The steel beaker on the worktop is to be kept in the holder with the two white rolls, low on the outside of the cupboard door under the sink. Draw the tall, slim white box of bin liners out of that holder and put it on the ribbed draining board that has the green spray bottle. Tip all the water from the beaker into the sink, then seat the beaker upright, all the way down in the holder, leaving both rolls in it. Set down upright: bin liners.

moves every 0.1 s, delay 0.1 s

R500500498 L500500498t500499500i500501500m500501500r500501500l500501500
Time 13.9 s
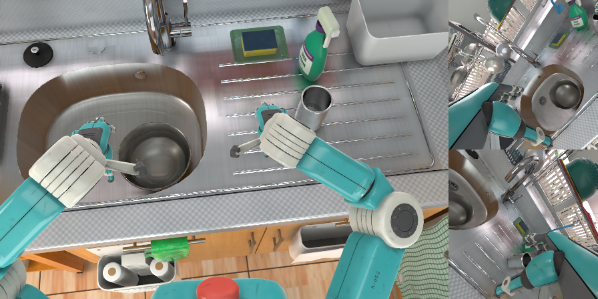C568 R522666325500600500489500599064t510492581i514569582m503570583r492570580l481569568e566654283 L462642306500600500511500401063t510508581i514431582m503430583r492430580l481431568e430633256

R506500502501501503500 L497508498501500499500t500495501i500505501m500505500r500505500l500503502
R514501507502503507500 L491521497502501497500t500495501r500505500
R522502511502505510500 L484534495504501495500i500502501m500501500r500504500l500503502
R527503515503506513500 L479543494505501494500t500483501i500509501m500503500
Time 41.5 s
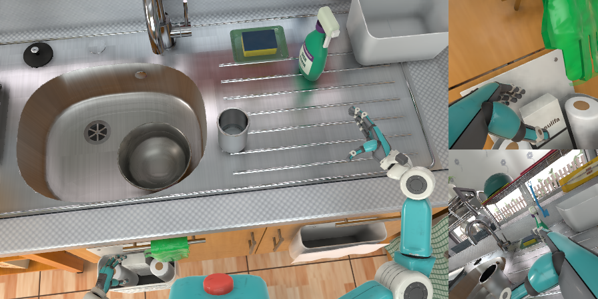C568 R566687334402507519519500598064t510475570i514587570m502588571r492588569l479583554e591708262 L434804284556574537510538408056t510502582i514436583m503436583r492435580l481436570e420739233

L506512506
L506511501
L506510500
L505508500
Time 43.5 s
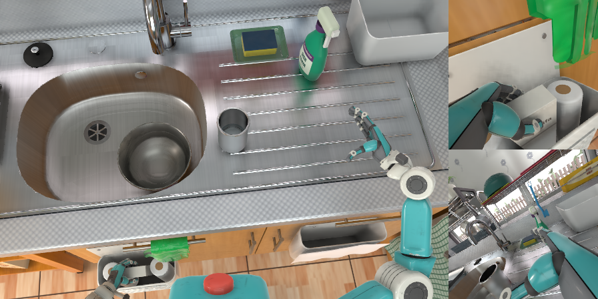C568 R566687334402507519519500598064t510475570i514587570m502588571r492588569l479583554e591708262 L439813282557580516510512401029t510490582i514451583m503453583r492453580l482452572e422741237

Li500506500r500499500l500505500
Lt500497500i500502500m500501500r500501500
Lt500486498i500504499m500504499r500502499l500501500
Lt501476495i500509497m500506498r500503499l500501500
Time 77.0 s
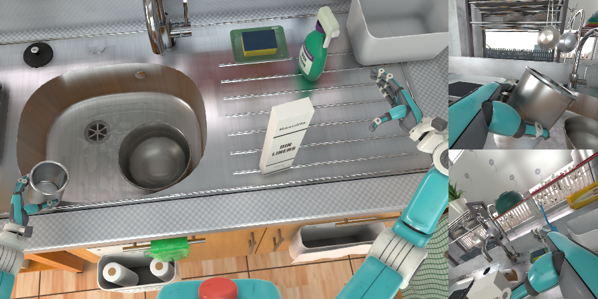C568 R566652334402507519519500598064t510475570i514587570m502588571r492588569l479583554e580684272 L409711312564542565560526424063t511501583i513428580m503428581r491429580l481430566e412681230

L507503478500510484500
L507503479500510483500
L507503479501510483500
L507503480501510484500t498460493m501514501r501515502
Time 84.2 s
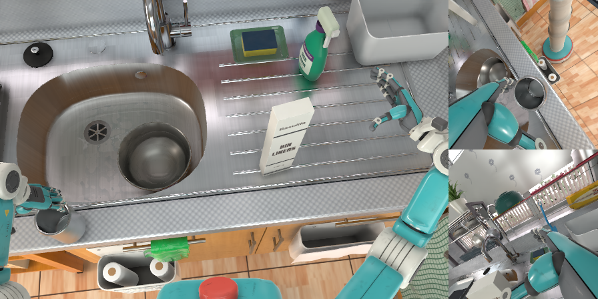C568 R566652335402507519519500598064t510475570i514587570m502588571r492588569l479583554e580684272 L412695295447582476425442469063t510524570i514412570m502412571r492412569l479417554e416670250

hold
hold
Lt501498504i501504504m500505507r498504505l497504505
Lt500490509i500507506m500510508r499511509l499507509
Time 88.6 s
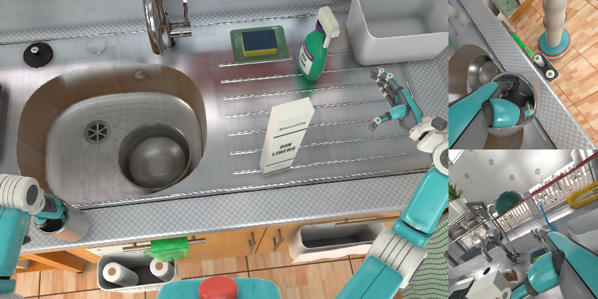C568 R566652335402507519519500598064t510475570i514587570m502588571r492588569l479583554e580684272 L412709295444580478426440470045t514468578i515418576m504406575r491414574l487475536e415674247

hold
hold
hold
L502498489500505500500
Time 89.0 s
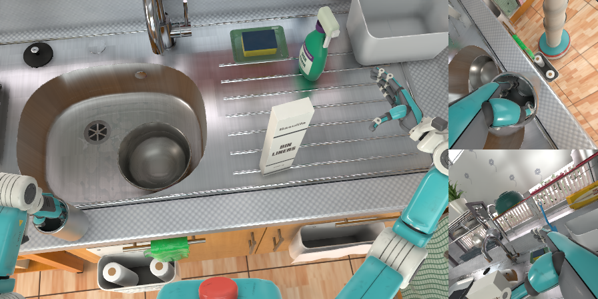C568 R566652335402507519519500598064t510475570i514587570m502588571r492588569l479583554e580684272 L412707295444580478426440470046t514468578i515418576m504406575r491414574l486475536e415674247

L505497478501510500500
L506496469502514500500
L507497465502516501500
L507500466502517501500
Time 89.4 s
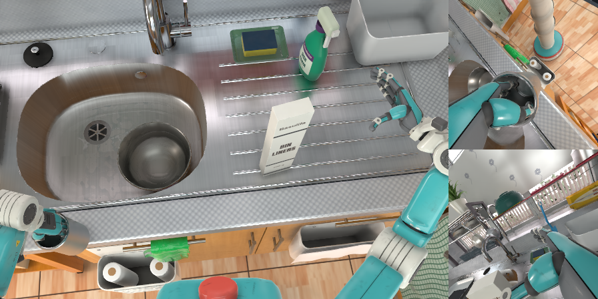C568 R566652334402507519519500598064t510475570i514587570m502588571r492588569l479583554e580684272 L414706286441580488422440481046t514468578i515418576m504406574r491414574l486475536e413673239

L509505470502517501500
L511514478502517501500
L512522487502517501500
L513529493502517500500
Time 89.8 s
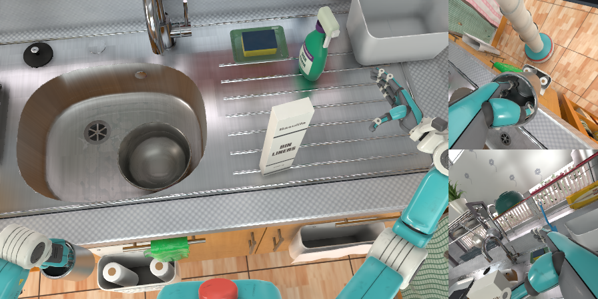C568 R566652334402507519519500598064t510475570i514587570m502588571r492588569l479583554e580684272 L417709276439579504421439497046t514468578i515418576m504406574r491414574l486475536e411672226

L513531496502516500500
L512528497502514501500
L510522498501511501500
L506512498501507500500
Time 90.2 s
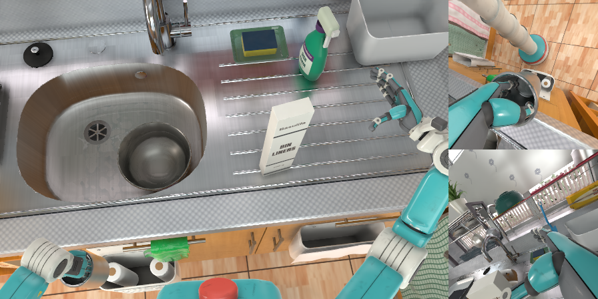C568 R566652335402507519519500598064t510475570i514587570m502588571r492588569l479583554e580684272 L422721275441578520423438514046t514468578i515418576m504406574r491414574l486475536e411673224

L502504499
L500500499500500500500
hold
hold
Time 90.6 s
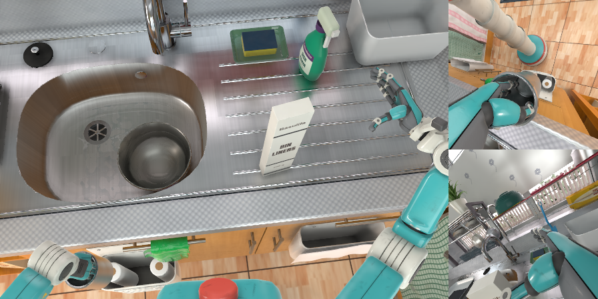C568 R566652334402507519519500598064t510475570i514587570m502588571r492588569l479583554e580684272 L423724275442578524424438518046t514468578i515418576m504406574r491414574l486475536e411673225

hold
R500503498 L500502499
R500508499e497509503 L500508499e500509503
R500515499e497516505 L500514499e500516503
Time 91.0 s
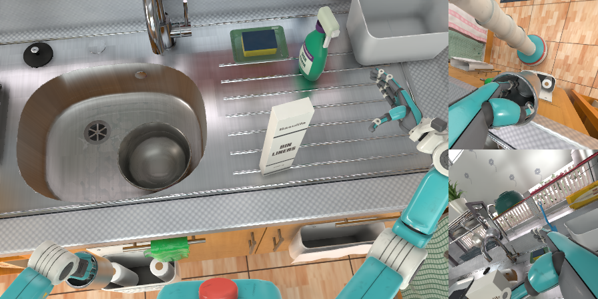C568 R566653334402507519519500598064t510475570i514587570m502588571r492588569l479583554e580685272 L423725275442578524424438518046t514468578i515418576m504406574r491414574l486475536e411674225

R499520499e497522504 L500519499e500520503
R500524499e498524502 L500524499e500521504
R500524498e499524502 L500524499500500500500e500521504
R500521498e499522502 L500521498e500520503
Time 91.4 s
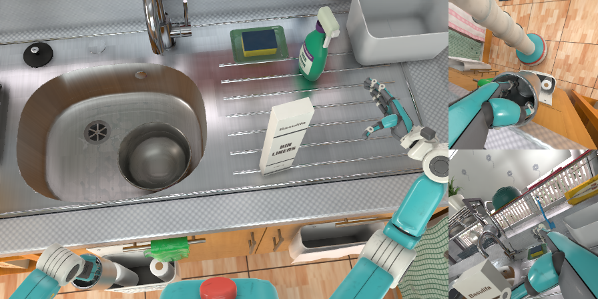C568 R566663335402507519519500598064t510475570i514587570m502588571r492588569l479583554e579693273 L423735275442578524424438518046t514468578i515418576m504406574r491414574l486475536e411681226

R500520498e499521503 L501519498e500519503
R500519498e499520503 L500518499e500519503
R500520499e499520503 L500519499e500519503
R500519499e499520502 L500519499e500519503
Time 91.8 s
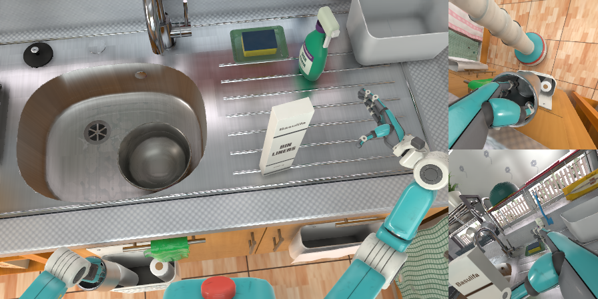C568 R566671335402507519519500598064t510475570i514587570m502588571r492588569l479583554e579703273 L423743275442578524424438518046t514468578i515418576m504406574r491414574l486475536e411689226

R500518498e500520503 L500519499e500519503
R500519498e500521503 L500519499e500520503
R500522498e499523503 L501522499e500522503
R500521498e499522503 L501520499e500521503
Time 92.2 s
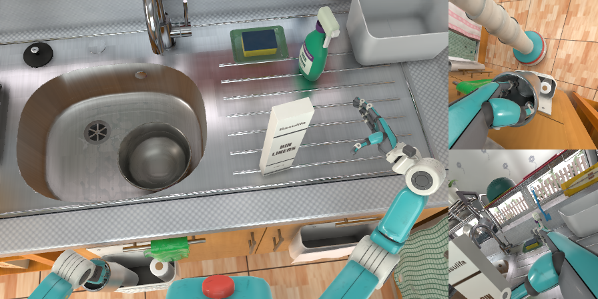C568 R566679335402507519519500598064t510475570i514587570m502588571r492588569l479583554e579712274 L423751275442578524424438518046t514468578i515418576m504406574r491414574l486475536e411696226

R500519499e500520503 L500519499e500519502
R500519499e500521503 L500519498e500520502
R500521498e500523503 L500521498e500521503
R500521498e499524503 L500521499e500521503
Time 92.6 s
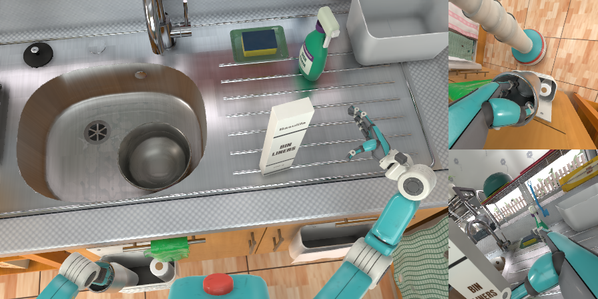C568 R566689335402507519519500598064t510475570i514587570m502588571r492588569l479583554e579721275 L423761275442578524424438518046t514468578i515418576m504406574r491414574l486475536e411704227

R500520498e499523503 L500520499e500520503
R500517498e500520504 L500517499e500518502
R500511498e500515503 L500512499e500514502
R500505498 L500505499
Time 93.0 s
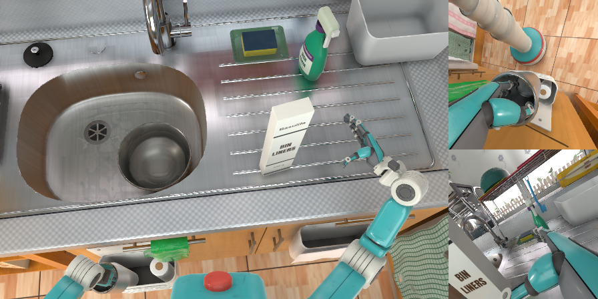C568 R566696335402507519519500598064t510475570i514587570m502588571r492588569l479583554e580731276 L423768275442578524424438518046t514468578i515418576m504406574r491414574l486475536e411712227

hold
hold
R499500498
hold
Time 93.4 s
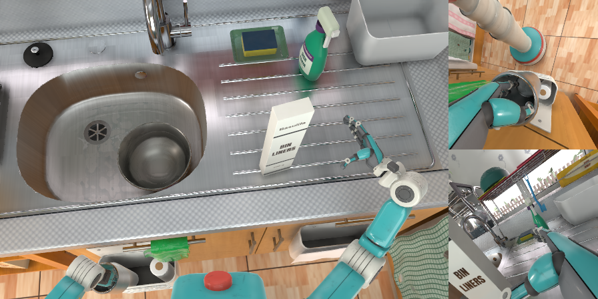C568 R566697334402507519519500598064t510475570i514587570m502588571r492588569l479583554e580733276 L423770275442578524424438518046t514468578i515418576m504406574r491414574l486475536e411713227

hold
L503503500501501500500
L506508502502502501500
L509514505502503502500
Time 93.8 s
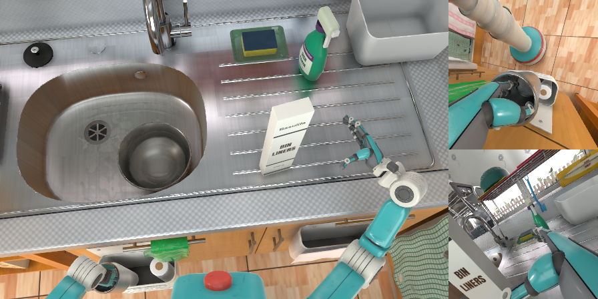C568 R566697334402507519519500598064t510475570i514587570m502588571r492588569l479583554e580733276 L424771275442578525424437518046t514468578i515418576m504406574r491414574l486475536e411714227

L512517507503503502500
R500500499 L513519508503504503500
L513519508503504503500
L512517507503504502500
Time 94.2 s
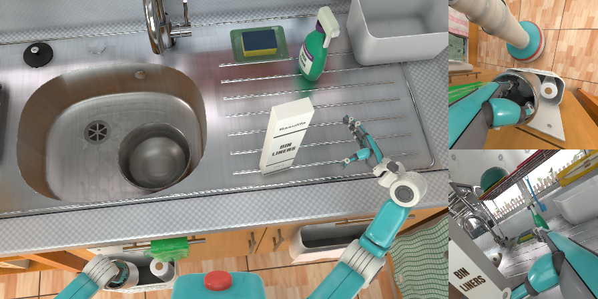C568 R566697334402507519519500598064t510475570i514587570m502588571r492588569l479583554e580733276 L429778279440574531428434520046t514468578i515418576m504406574r491414574l486475536e411721232

L510514505503503502500
L506508502502502501500
hold
L500500499
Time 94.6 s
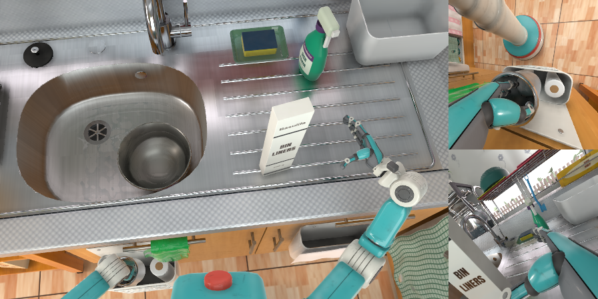C568 R566697334402507519519500598064t510475570i514587570m502588571r492588569l479583554e580733276 L432783281440572536430431520046t514468578i515418576m504406574r491414574l486475536e411728235

hold
hold
hold
L500506501
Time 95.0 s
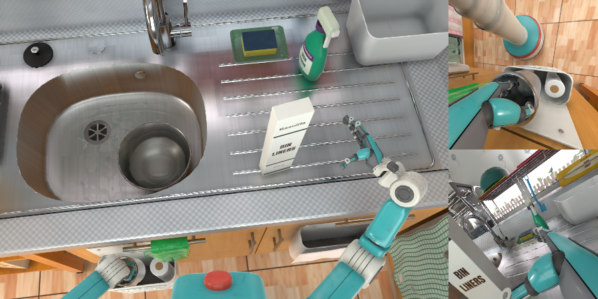C568 R566697334402507519519500598064t510475570i514587570m502588571r492588569l479583554e580733276 L432783281440572536430432520046t514468578i515418576m504406574r491414574l486475536e411728235

L500513503
L499518503
L499521503
L500520502500501500500
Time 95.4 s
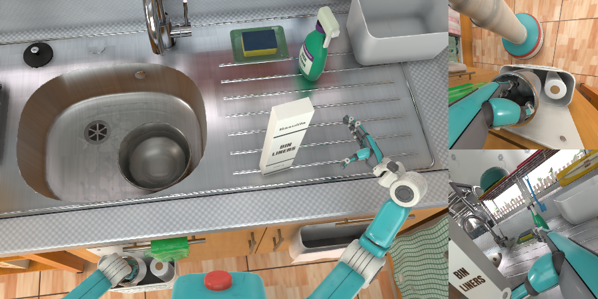C568 R566698334402507519519500598064t510475570i514587570m502588571r492588569l479583554e580733276 L432788282440572535430431520046t514468578i515418576m504406574r491414574l486475536e412731237

L500517500
L500510499500500500500
hold
hold
